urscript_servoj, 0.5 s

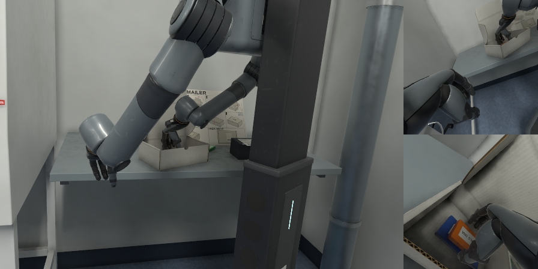R joints 28 32 -90 94 -7 -80 101, 408 -76 852, -3 -21 -98, 99 -14 0, 63, tips 16 7 124, 27 87 125, 6 87 125, -16 87 121. L joints -51 44 -8 95 -45 29 76, 219 341 879, 8 -28 -96, -93 32 -17, 28, tips 16 -25 124, 25 -68 125, 6 -69 125, -15 -69 121. Torso joints 873. Base. Camera -540 841 1224, 64 -74 -22, -74 -67 8
servoj([0.4882, 0.5503, -1.5732, 1.6335, -0.1215, -1.3975, 1.7551]) # right
rq_move(87) # right
set_thumb([0.016, 0.007, 0.124]) # right
set_index([0.027, 0.087, 0.125]) # right
set_middle([0.006, 0.087, 0.125]) # right
set_ring([-0.016, 0.087, 0.121]) # right
servoj([-0.8911, 0.7666, -0.1456, 1.6590, -0.7883, 0.5005, 1.3254]) # left
rq_move(182) # left
set_thumb([0.016, -0.025, 0.124]) # left
set_index([0.025, -0.068, 0.125]) # left
set_middle([0.006, -0.069, 0.125]) # left
set_ring([-0.015, -0.069, 0.121]) # left
set_torso([0.873])
set_base([0.000, 0.000, 0.0000])

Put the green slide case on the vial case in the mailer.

servoj([0.4756, 0.7344, -1.6196, 1.9690, -0.2379, -1.5576, 1.7229]) # right
rq_move(95) # right
set_thumb([0.016, 0.008, 0.124]) # right
set_index([0.027, 0.086, 0.125]) # right
set_middle([0.006, 0.086, 0.125]) # right
set_ring([-0.016, 0.086, 0.121]) # right
servoj([-0.8935, 0.7642, -0.1451, 1.6604, -0.7890, 0.5000, 1.3226]) # left
set_thumb([0.017, -0.025, 0.124]) # left
set_ring([-0.014, -0.068, 0.121]) # left
